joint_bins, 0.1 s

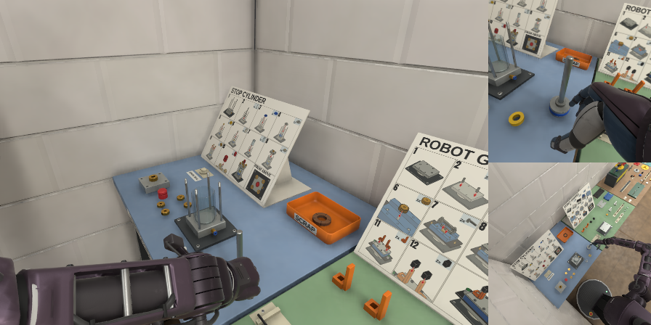R joints 37 81 -67 92 123 -23 -15, 443 -352 897, -1 47 -88, 100 3 0, 40, tips 13 3 104, 12 75 106, 5 37 62, -8 34 55, -18 33 49. Torso joints 723. Base. Camera 275 -691 1328, 46 77 -44, 86 -52 -1

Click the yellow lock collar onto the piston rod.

134 127 121 139 95 135 162 125 128 128 128 128 128 128 128 128 128 128 128 128 128 128 128 128 128 128 128
